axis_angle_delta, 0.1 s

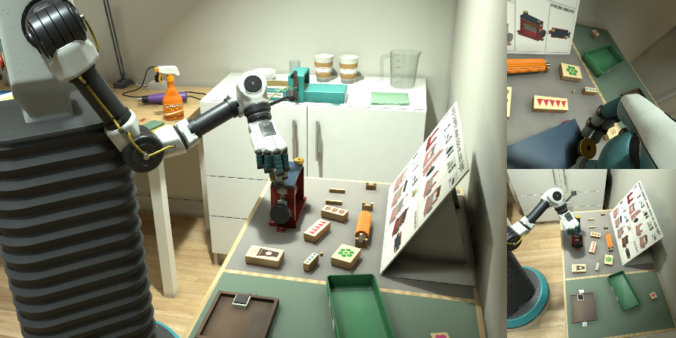R 442 -325 135, 0 0 -100, -7 -100 0, 23, tips 14 27 125, 24 65 125, 6 65 125, -10 40 66, -21 39 59. Base. Camera -113 -1438 728, 37 83 -42, 90 -42 -4

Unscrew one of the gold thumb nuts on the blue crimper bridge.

position: 0.0 0.1 -0.1; rotation: 0.01 0.01 1.00 11.5; gripper: 0.6; thumb: 0.1 1.0 -0.3; index: -0.1 -0.2 -0.1; middle: 0.0 -0.2 -0.1; ring: 0.0 0.0 -0.3; little: 0.1 0.0 -0.3
base: 0.0 0.0 0.0
